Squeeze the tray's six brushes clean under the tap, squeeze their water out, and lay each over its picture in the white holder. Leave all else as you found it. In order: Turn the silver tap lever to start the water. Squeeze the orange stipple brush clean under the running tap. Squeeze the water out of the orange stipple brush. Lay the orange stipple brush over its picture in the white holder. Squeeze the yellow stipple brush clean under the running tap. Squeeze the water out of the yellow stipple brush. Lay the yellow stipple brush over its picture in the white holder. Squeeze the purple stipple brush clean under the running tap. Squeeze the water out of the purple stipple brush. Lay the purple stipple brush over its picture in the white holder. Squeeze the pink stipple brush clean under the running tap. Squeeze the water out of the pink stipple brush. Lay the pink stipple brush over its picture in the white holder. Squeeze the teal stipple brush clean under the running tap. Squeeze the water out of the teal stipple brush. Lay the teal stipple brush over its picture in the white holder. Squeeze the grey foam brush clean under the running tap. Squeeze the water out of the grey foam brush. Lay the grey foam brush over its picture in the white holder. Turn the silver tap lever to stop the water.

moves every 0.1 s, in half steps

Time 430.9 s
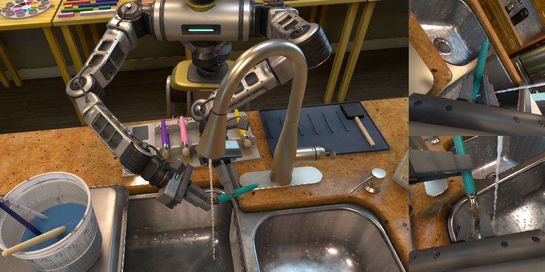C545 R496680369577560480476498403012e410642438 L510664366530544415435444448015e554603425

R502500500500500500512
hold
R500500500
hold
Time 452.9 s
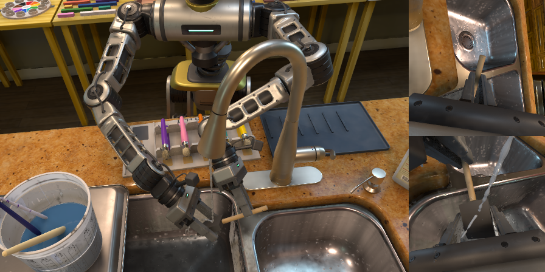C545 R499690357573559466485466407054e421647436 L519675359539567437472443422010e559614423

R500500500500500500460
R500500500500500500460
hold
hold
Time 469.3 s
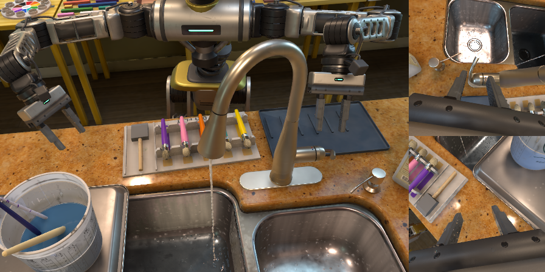C545 R408652401544587476451500413059e365620483 L566638387493583444401499510040e616615469

L503510463496502499500
hold
hold
hold
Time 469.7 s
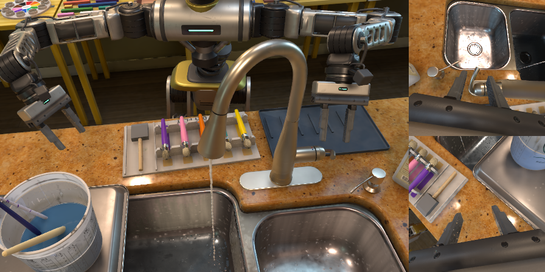C545 R408652402544587476451500413059e365620483 L567639383493582443401500511040e615615467

L500500498
hold
L499510492
L498522484
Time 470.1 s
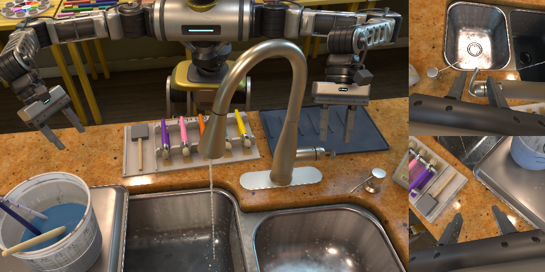C545 R408652402544587476451500413059e365620483 L567640382493582443401500511040e615615466

L497530480
L497532478500498500500
L497528480
L498524482
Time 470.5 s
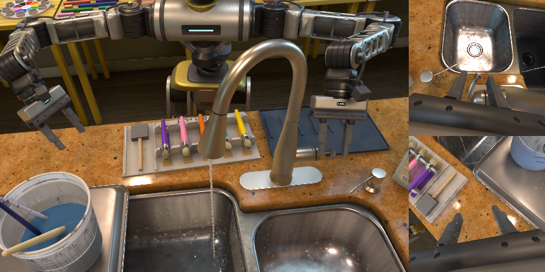C545 R408652401544587476451500413059e365620483 L566646378494582443401500511040e614617464

L499514490500500500500
hold
L500500500
L500500500500500500460
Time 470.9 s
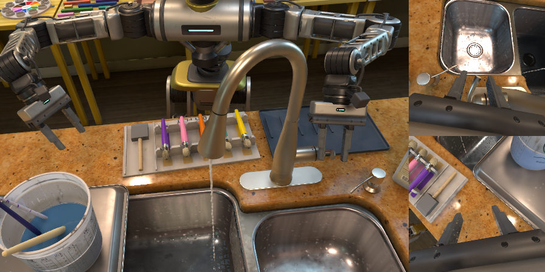C545 R408652402544587476451500413059e365620483 L566648376494582443401500511040e614617463

hold
hold
hold
hold
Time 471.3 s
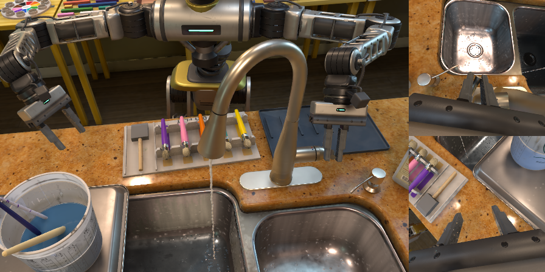C545 R408652401544587476451500413059e365620483 L566648376494582443401501512015e614617463

hold
L499506496
L501512492
L500518488
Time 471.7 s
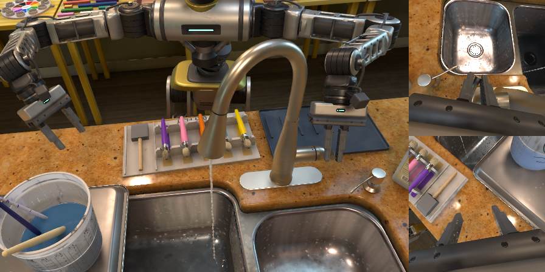C545 R408652402544587476451500413059e365620483 L566649376494582443401502512015e614617462

L500522486
L500524488
L501524490
hold
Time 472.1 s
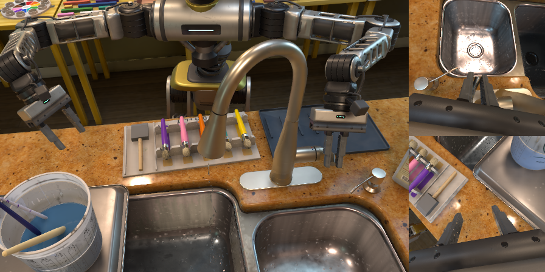C545 R408652402544587476451500413059e365620483 L566652374494582443401502513015e613618461

L499514496
hold
hold
hold
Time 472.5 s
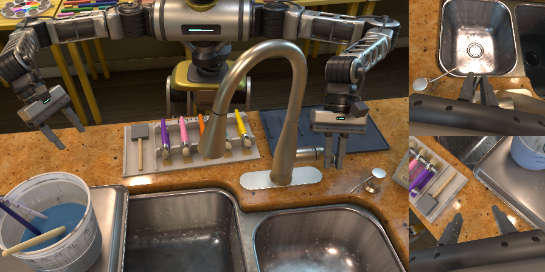C545 R408652402544587476451500413059e365620483 L566652374494582443401502513014e613618461

L500510498501494504521
hold
hold
hold
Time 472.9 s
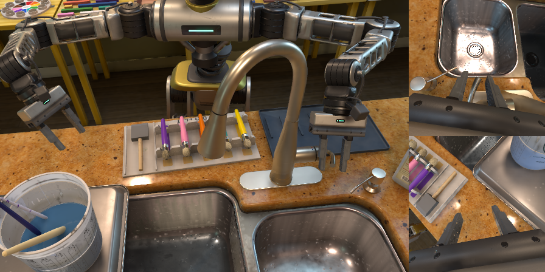C545 R408652401544587476451500413059e365620483 L566653373494582443401500511035e613618461

L500498502
L502482512
L503460526
L504442544498502500500
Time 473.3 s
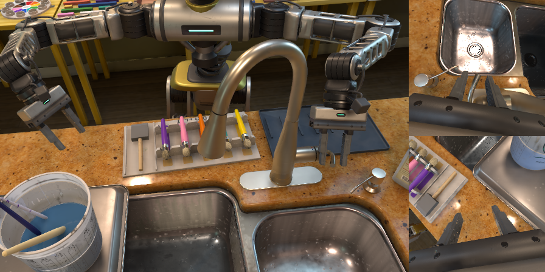C545 R408652401544587476451500413059e365620483 L566649376494582443401500510035e614618463

L504436558498504500500
L504442572496504501500
L501456583494506501500
L502468589492510501500
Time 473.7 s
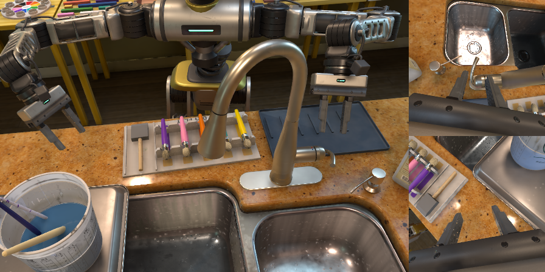C545 R408652401544587476451500413059e365620483 L567637391492580440401500513035e618617474

R500500500500500500540 L502474591492512501540
R500500500500500500540 L500476591492510501540
R500500500500500500539 L500476591492510503540
L500482577494510503538
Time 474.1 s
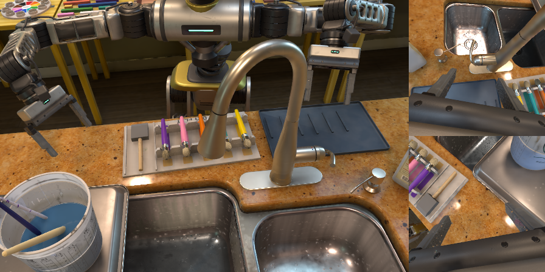C545 R408652401544587476451500413110e365620483 L567632411486576436402500521081e622621491

L500486557496508501500
L498494531
L499498510
hold
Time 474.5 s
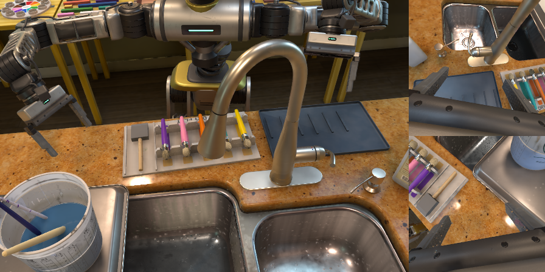C545 R408652401544587476451500413110e365620483 L567630419484574435403500524109e622623498

hold
L500500500
hold
hold
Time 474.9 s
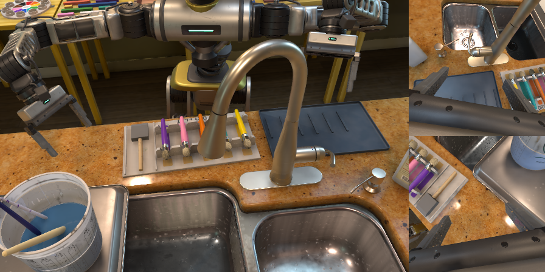C545 R408652401544587476451500413110e365620483 L567630419484575435403500524109e622623498

hold
hold
hold
hold
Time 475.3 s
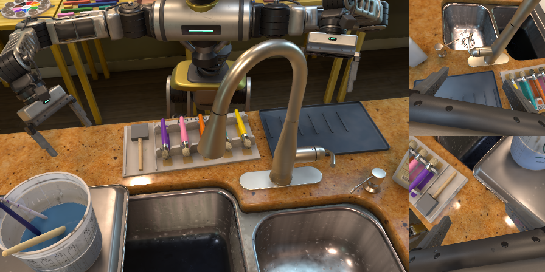C545 R408652401544587476451500413110e365620483 L567630419484575435403500524109e622623498

hold
hold
hold
hold
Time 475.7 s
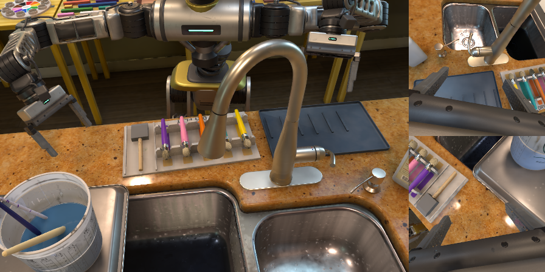C545 R408652401544587476451500413110e365620483 L567630419484575435403500524109e622623498

hold
hold
hold
hold
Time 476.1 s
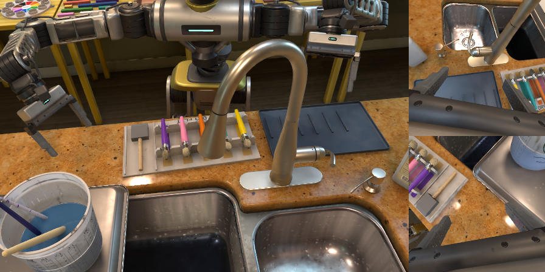C545 R408652401544587476451500413110e365620483 L567630419484575435403500524109e622623498

done
